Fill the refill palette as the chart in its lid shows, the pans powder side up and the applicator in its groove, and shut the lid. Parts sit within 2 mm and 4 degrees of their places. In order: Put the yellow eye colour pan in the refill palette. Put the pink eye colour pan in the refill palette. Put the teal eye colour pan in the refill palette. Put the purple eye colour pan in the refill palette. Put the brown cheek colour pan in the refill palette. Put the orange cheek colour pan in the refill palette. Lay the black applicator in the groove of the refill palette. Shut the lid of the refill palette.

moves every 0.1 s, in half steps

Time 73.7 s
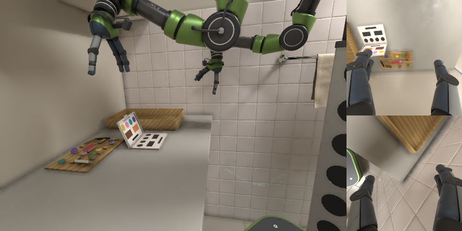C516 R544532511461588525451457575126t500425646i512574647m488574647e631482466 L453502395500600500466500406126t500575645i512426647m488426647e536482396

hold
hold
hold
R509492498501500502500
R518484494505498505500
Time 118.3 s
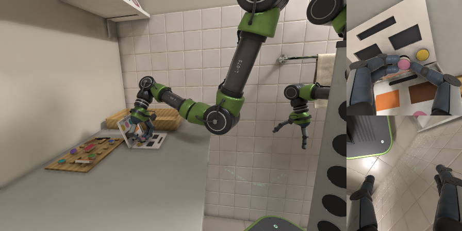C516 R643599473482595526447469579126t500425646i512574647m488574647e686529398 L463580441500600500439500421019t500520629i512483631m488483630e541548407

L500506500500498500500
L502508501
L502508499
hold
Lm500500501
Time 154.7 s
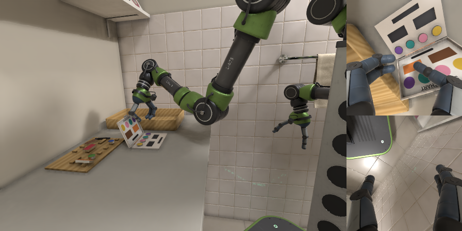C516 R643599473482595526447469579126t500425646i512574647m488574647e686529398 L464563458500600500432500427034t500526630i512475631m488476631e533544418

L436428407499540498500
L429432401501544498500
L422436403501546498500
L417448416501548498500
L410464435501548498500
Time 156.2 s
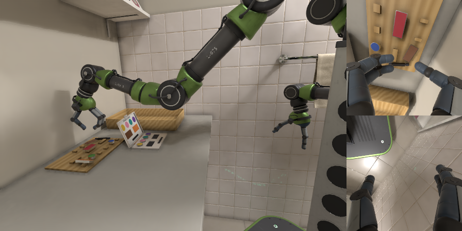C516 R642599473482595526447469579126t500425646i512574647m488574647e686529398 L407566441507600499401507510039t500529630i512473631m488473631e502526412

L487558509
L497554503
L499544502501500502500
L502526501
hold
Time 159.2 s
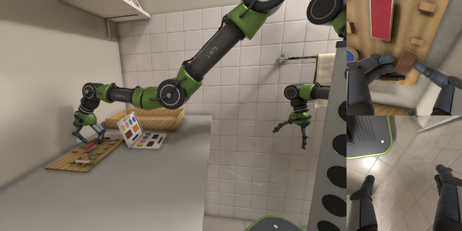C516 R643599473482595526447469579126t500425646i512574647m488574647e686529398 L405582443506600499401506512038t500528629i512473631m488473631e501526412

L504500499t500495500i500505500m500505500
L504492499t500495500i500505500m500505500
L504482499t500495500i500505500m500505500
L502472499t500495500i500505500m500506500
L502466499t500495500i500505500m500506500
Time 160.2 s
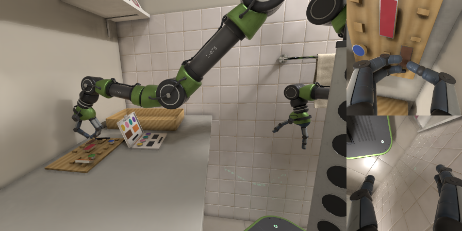C516 R643599473482595526447469579126t500425646i512574647m488574647e686529398 L406575443506600500401506512006t500512629i512488631m488490631e501525413

Lt500495500i500505500m500506499
Lt500495500i500505500
L502498499t500505500i500496500m500494500
L501500498499502502500t500514500i500486500m500484500
L501502498501504504500t500518500i500484500m500481500
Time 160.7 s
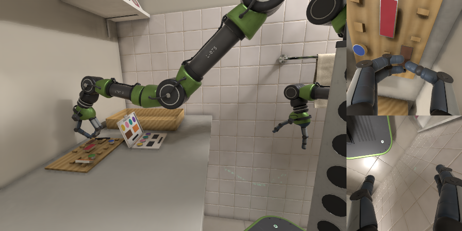C516 R642599473482595526447469579126t500425646i512574647m488574647e686529398 L405575443506600499401506512007t500513630i512489631m488489630e501525413

Li500487500
L501500498
L501506498t500502500
L502516499
L502524499
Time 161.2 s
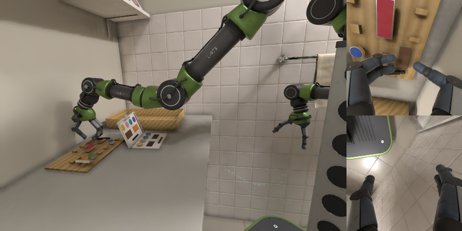C516 R642599473482595526447469579126t500425646i512574647m488574647e686529398 L405577443504600500401504514033t500526630i512476631m488475630e501526412

L504526499
L502524501
L502522501
L502514501
L502506499
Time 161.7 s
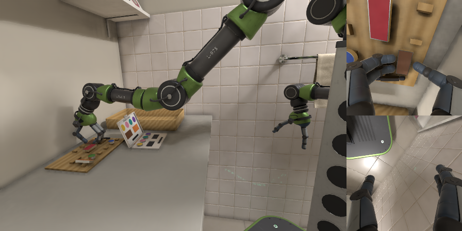C516 R642599473482595526447469579126t500425646i512574647m488574647e686529398 L405582443504600500401504514033t500525629i512476631m488475630e502526412

hold
hold
Lt500496501i500504500m500504501
Li500505500m500505501
Lt500496500i500505500m500505500
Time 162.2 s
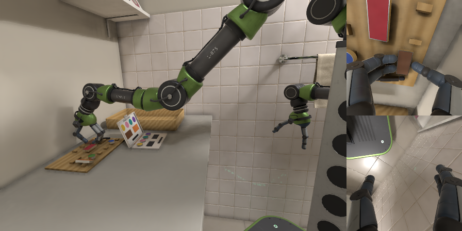C516 R643599473482595526447469579126t500425646i512574647m488574647e686529398 L405582443504600500401504514026t500522629i512479631m488479631e502526412

Lt500495500i500505499m500506499
Lt500495500i500505500m500506499
L504502499t500500501i500501500m500501500
Lt500499499i500501499m500501499
hold
hold
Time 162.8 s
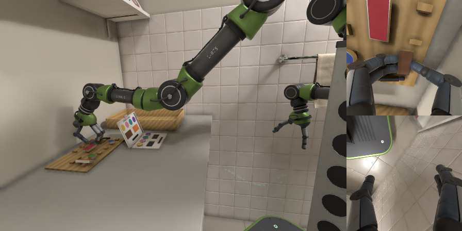C516 R643599473482595526447469579126t500425646i512574647m488574647e686529398 L405582443504600500401504514023t500521629i512481631m488481631e502526412

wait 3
L504494499
L504486499
L504476499
L502466499
L502464499
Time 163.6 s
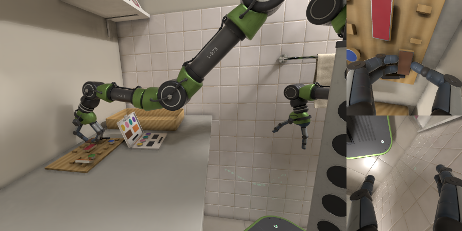C516 R642599473482595526447469579126t500425646i512574647m488574647e686529398 L405579443504600500401504514023t500521629i512481630m488480631e502527412

L502466499
L502476501
L502486501
hold
hold
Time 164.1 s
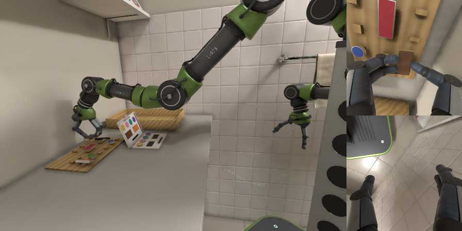C516 R642599473482595526447469579126t500425646i512574647m488574647e686529398 L405575443504600500401504514023t500521629i512481630m488480631e502526412

hold
L502476499
L504454499
L511434499
L524426496
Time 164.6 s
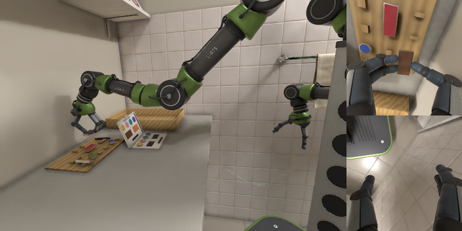C516 R642599473482595526447469579126t500425646i512574647m488574647e686529398 L406568443504600500401504514023t500521629i512481630m488480631e501526412

L556428492
L588432488
L616438485500502500500
L629440482
L636442480
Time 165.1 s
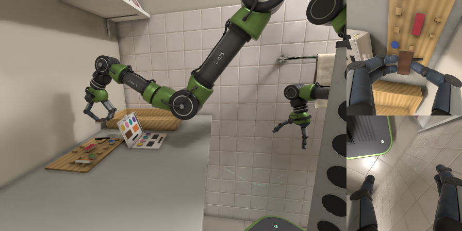C516 R643599473483595526447469579126t500425646i512574647m488574647e686529398 L424555441503600500401503514023t500521629i512481630m488480631e511535410

L636444478498500499500
L640452479
L640464477500500500500
L642488480
L638514479
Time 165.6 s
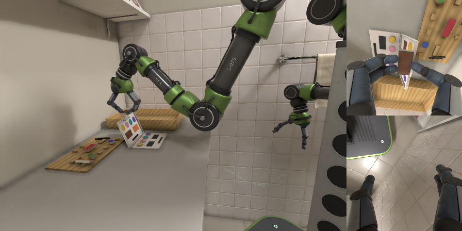C516 R643599473482595526447469579126t500425646i512574647m488574647e686529398 L449548438502600500401502514023t500521629i512481630m488480631e528544407

L625550481
L608578483
L582588487
L558582491
L536568495
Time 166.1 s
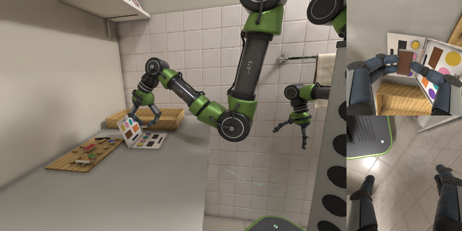C516 R643599473482595526447469579126t500425646i512574647m488574647e686529398 L470563435502600500401502514023t500521629i512481630m488480631e550551398

L521558497
L511550499
L506548500
L502548499
L502548499
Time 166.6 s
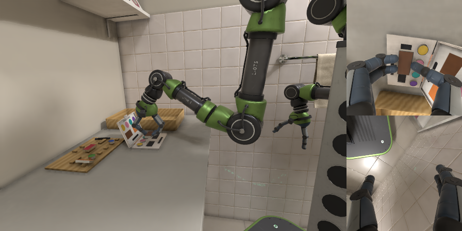C516 R643599473482595526447469579126t500425646i512574647m488574647e686529398 L472572435503600500401503514023t500521629i512481630m488480631e557552394

L501546498
L502542499
L500528500
L500514500501500502500
hold
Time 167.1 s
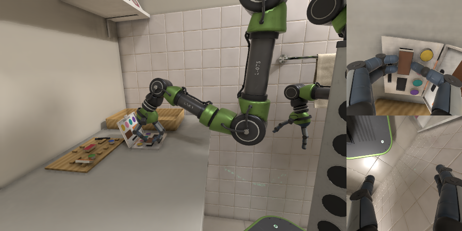C516 R643599473482595526447469579126t500425646i512574647m488574647e686529398 L472580435503600500401503514023t500521629i512481630m488480631e559553393

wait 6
L500500500
L500502500
hold
hold
hold
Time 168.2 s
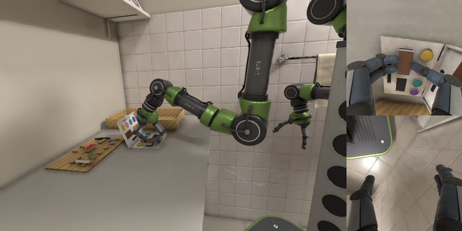C516 R643599473482595526447469579126t500425646i512574647m488574647e686529398 L472580435502600501401502514023t500521629i512481630m488480631e560553392

L500504500498500499500
L500510500
L499510502498502499500
Li500501500
L502502501t500499500m500501500
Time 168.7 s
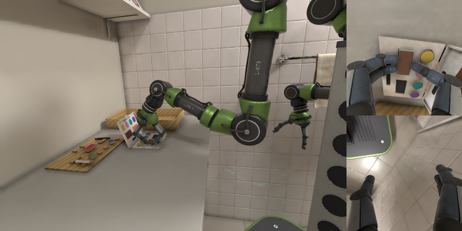C516 R643599473482595526447469579126t500425646i512574647m488574647e686529398 L472582435502600500401502515023t500521629i512481630m488480631e560553392

Lt500501500i500499500m500499500
Lt500503500i500498500m500498500
Li500497500m500497500
hold
hold
hold
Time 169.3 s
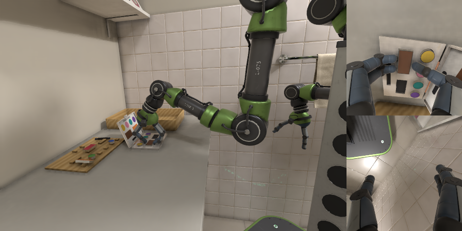C516 R643599473482595526447469579126t500425646i512574647m488574647e686529398 L472582435502600500401502515028t500523629i512478631m488477631e560553392

L500480500t500501501
L499462496500498500500i500501500m500501500
L494450482502492499500i500500499m500500499
L487452463503486497500i500499500
L475466438506476493500t500499500i500499500
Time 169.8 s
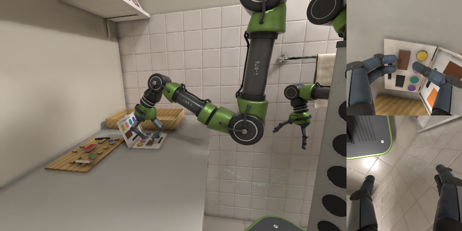C516 R643599473482595526447469579126t500425646i512574647m488574647e686529398 L471576433503600501401503512029t500524630i512478630m488478630e558552393

L464482418506466491500
L448494416507460489500m500500501
L431498424507458487500
L417498439507456487500
L406500448506456487500
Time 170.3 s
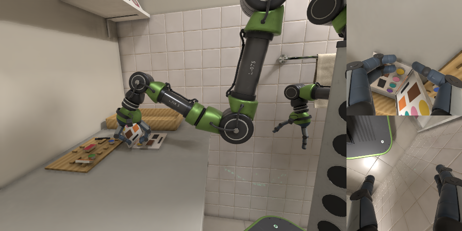C516 R643599473482595526447469579126t500425646i512574647m488574647e686529398 L461574418509599508402510486029t500523629i512478630m488477631e549551394

L399500459506456487500
L394500464504458486500
L390498469504458485500
L387498472504458485500
L385498474504458485500
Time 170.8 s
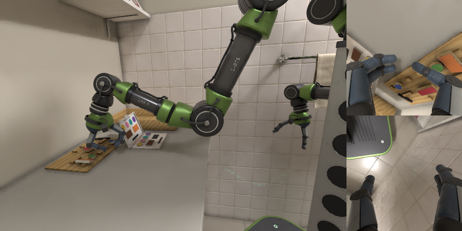C516 R643599473482595526447469579126t500425646i512574647m488574647e686529398 L439574410517597516412522458029t500523629i512478630m488478631e526545396

L384498476502458484500
L388498477502458484500
L396498479500462485500
L416496482499468487500
L438496486500476492500
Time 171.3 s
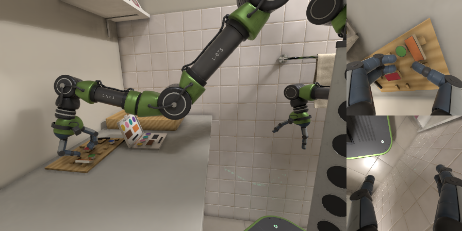C516 R642599473482595526447469579126t500425646i512574647m488574647e686529398 L416574405524594523431533435029t500523629i512478630m488478631e502530396

L465496491
L485496496501494498500
L496496499500498500500
hold
L502498499
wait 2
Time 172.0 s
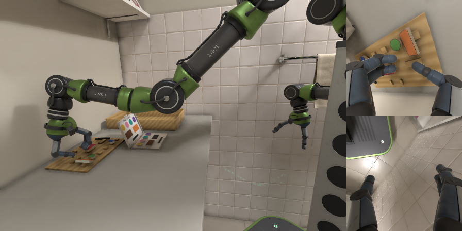C516 R642599473482595526447469579126t500425646i512574647m488574647e686529398 L413574404524594525435534432029t500523629i512478630m488478631e496525396

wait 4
L506502502502500499500
L507508504505500495500
L507516504
L505520503
hold
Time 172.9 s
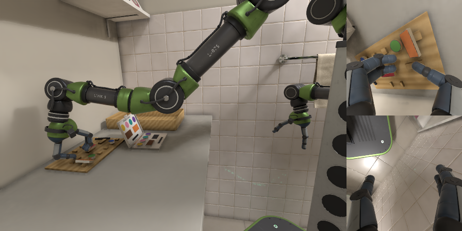C516 R642599473482595526447469579126t500425646i512574647m488574647e686529398 L413576405526593527435537433029t500523629i512478630m488478631e496524395

L506508502
L511502499
L520500495
L524500494
L527500493
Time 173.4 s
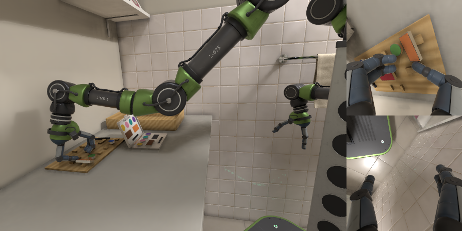C516 R642599473482595526447469579126t500425646i512574647m488574647e686529398 L415578404526593527435537433029t500523629i512478630m488478631e498527395

L529502493
L529500493
L529500493
L529498493
L529498493
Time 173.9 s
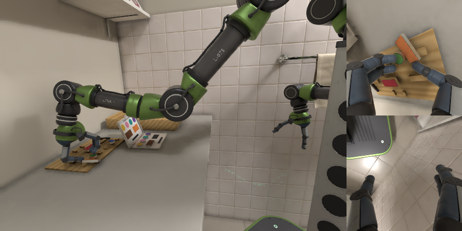C516 R642599473482595526447469579126t500425646i512574647m488574647e686529398 L421578403526593527435537433029t500523629i512478630m488478631e503531394

L529498493
L529498493
L529498493
L527500493
L527502493
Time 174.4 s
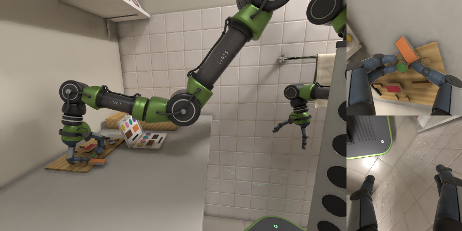C516 R642599473482595526447469579126t500425646i512574647m488574647e686529398 L426578402526593527435537433029t500523629i512478630m488478631e508535394

L526504495
L526504495
L526504495
L524502494t500501500
L518500496
